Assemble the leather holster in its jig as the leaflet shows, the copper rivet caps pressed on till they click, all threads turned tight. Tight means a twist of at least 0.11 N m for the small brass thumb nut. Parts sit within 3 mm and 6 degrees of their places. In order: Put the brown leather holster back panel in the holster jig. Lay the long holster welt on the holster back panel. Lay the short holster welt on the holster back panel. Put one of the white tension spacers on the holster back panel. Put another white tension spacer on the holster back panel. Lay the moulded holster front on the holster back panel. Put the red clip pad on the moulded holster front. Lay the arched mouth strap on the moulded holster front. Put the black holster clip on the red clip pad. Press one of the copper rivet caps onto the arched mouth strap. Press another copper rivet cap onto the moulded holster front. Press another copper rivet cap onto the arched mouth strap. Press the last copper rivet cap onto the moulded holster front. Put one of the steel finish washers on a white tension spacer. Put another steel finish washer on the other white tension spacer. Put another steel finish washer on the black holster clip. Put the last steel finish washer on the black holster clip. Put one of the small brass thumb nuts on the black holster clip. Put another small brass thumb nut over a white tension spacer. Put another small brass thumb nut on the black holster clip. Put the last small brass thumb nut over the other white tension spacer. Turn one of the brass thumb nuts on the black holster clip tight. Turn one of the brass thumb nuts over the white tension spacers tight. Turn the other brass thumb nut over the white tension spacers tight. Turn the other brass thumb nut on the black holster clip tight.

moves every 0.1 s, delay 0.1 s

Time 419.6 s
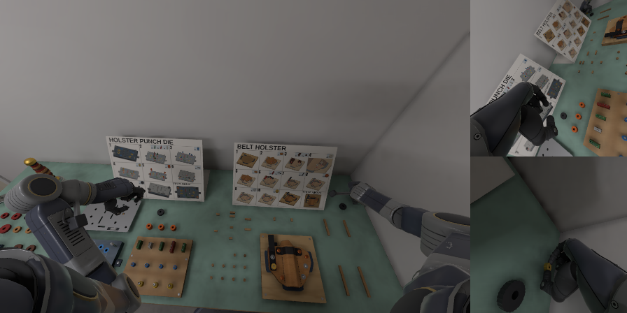C548 R642697358540591489526500597004t518532606i518561608m506543567r491540560l479540554e608597280 L414638318500600500434500425010t517471607i518435608m506456574r490460566l478461559e429637256 E503548

R500489499
R499485498
R499476499
R499470499e512478496
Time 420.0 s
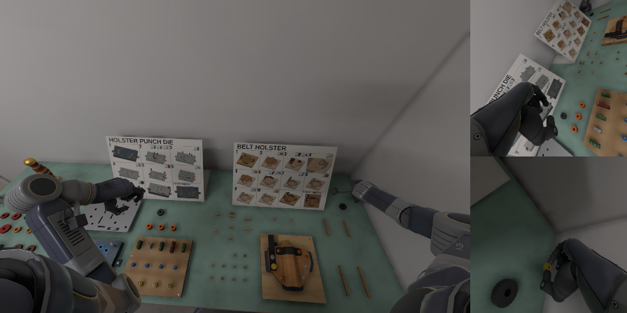C548 R642692358541591489526500597005t518532607i518561608m506544566r491541559l479541554e611594278 L414638318500600500434500425010t517471607i518435608m506456574r490460566l478461559e428637256 E503548

R499470499e511477496
R499478499e507484497
R500490498
R500497499
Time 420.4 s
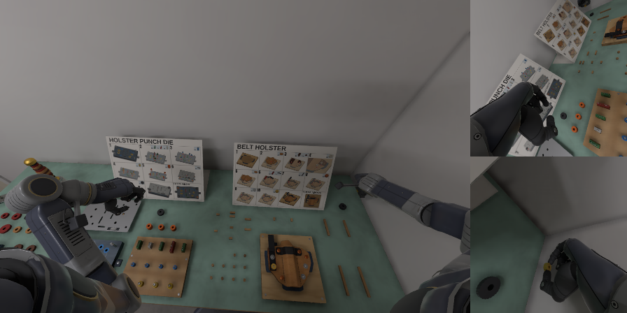C548 R642681358541591489526500597005t518532607i518561608m506544566r491541559l479541554e616586275 L414639318500600500434500425010t517471607i518435608m506456574r490460566l478461559e429637256 E503548

hold
hold
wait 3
R498499499
hold
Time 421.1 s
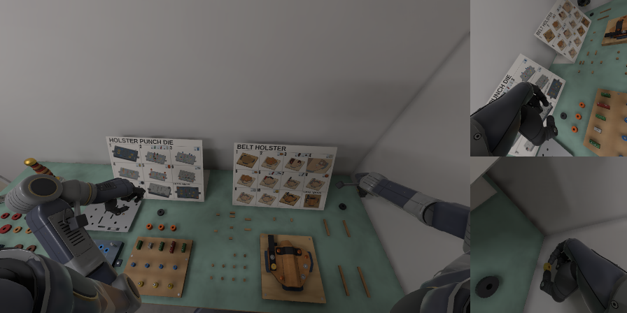C548 R642680358540591489526500597005t518532607i518561608m506544566r491541559l479541554e616585275 L414639318500600500434500425010t517471607i518435608m506456574r490460566l478461559e429637256 E503548

hold
hold
B497502500
B488507499
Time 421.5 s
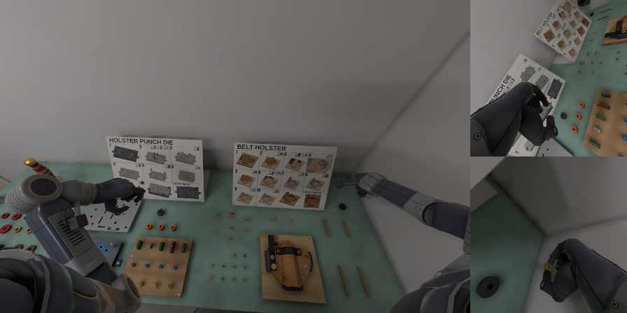C548 R642680358540591489526500597005t518532607i518561608m506544566r491541559l479541554e616585275 L414639318500600500434500425010t517471607i518435608m506456574r490460566l478461559e429637256 E503548

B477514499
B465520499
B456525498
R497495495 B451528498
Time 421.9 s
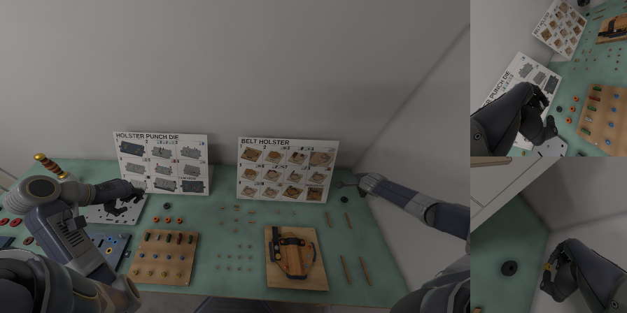C549 R641681356540591489526501597005t518532607i518561608m506544566r491541559l479541554e617585275 L413639317499600500434499425010t517471607i518435608m506456574r490460566l478461559e429637256 E503548

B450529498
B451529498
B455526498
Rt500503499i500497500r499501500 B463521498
